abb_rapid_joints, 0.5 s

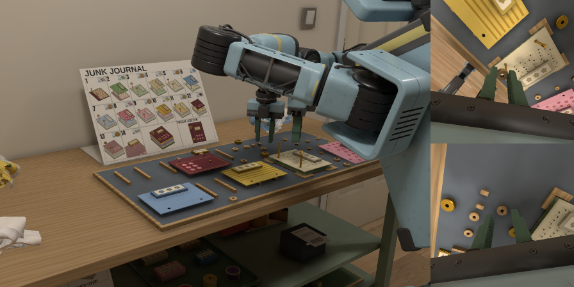R joints 120 -4 -100 59 96 -82 -64, 566 58 54, -1 0 -100, -80 -60 0, 31. L joints 136 35 -102 128 -81 80 -53, 375 117 123, 0 0 -100, 60 -80 0, 19. Torso joints 372. Base. Camera -486 1040 514, 76 -57 -32, -59 -81 3
T_ROB_R: MoveAbsJ [120.3,-4.2,-99.8,58.6,96.1,-82.1,-64.4], vmax, fine, tool0;
T_ROB_R: g_MoveTo 31.1;
T_ROB_L: MoveAbsJ [135.8,35.3,-101.6,128.1,-80.7,80.4,-52.5], vmax, fine, tool0;
T_ROB_L: g_MoveTo 18.7;
Set_torso [372.2];
Set_base [0.0,0.0,0.0];

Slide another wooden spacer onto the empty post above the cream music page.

T_ROB_R: MoveAbsJ [120.3,-4.1,-99.8,58.8,96.0,-82.1,-64.3], vmax, fine, tool0;
T_ROB_L: MoveAbsJ [135.2,31.7,-100.7,127.4,-80.7,79.9,-49.5], vmax, fine, tool0;
T_ROB_L: g_MoveTo 0.4;
